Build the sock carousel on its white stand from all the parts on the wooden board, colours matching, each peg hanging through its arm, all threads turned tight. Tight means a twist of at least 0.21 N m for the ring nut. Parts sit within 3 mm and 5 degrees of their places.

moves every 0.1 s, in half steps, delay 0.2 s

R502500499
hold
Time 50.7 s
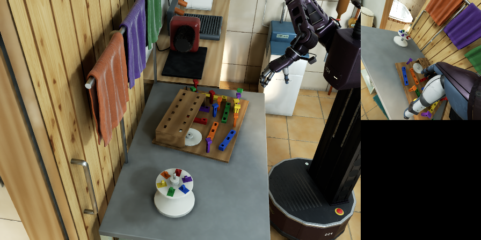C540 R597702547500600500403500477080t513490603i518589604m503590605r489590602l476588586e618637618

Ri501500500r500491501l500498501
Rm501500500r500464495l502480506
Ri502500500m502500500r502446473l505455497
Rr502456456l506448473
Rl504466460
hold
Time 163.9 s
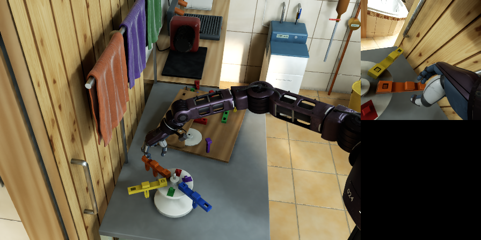C540 R483735485503600500401503487035t512515604i520563605m505563605r491533556l482533550e568676488

B487458436
B490466448
B493476463
B497488481
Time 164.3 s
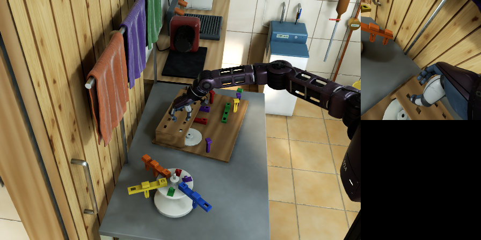C540 R509735538503600498400503507035t512515604i520563605m505563605r491533556l482533550e595676527

hold
hold
hold
hold
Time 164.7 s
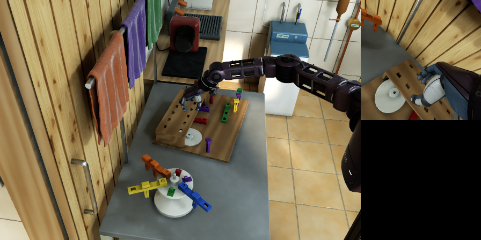C540 R514735545503600499401503510035t512515604i520563605m505563605r491533556l482533550e600676532

hold
hold
hold
hold
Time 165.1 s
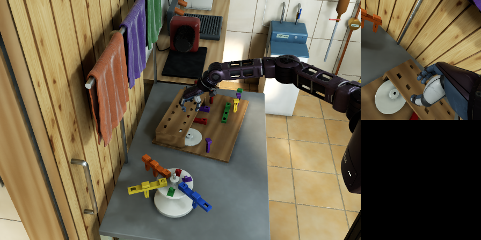C540 R513735545503600499401503511035t512515604i520563605m505563605r491533556l482533550e599676531

R522508512500502500500
R545520533501504502500
R573534555501508502500
R586540564501508502500
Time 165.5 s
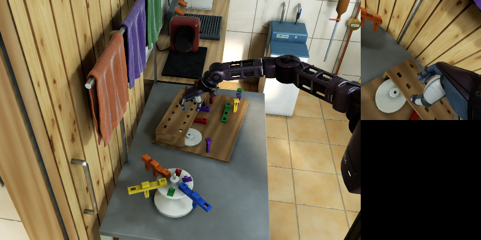C540 R517737547503600499401503512035t512515604i520563605m505563605r491533556l482533550e603677534

R597548571501510502500
R598548573501510502500
R601550573501510502500
R599548574501510502500
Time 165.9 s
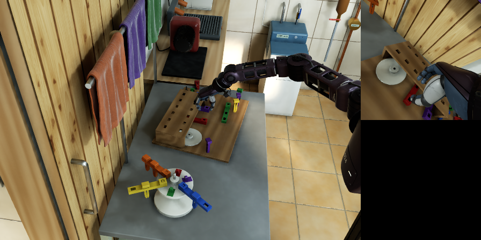C540 R532745559501600499401501517035t512515604i520563605m505563605r491533556l482533550e614679539

R594546570501510502500
R582544562501508502500
R556546540
R530546521500502500500
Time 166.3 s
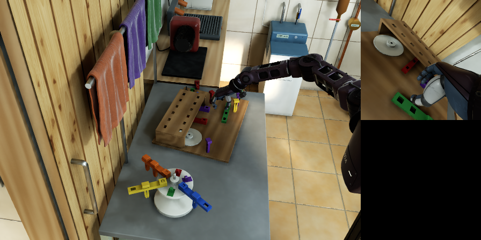C540 R551754573500600500403500524035t512515604i520563605m505563605r491533556l482533550e627681543

R510530505500502500500
hold
R501500497
hold
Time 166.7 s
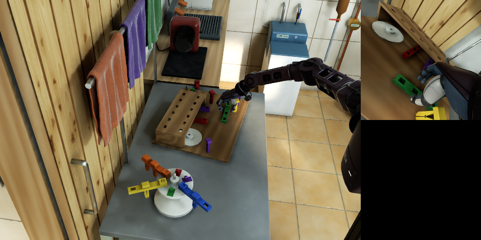C540 R557762578500600500403500526035t512515604i520563605m505563605r491533556l482533550e629685542

hold
R500510496
R500522496502498499500
R501528497
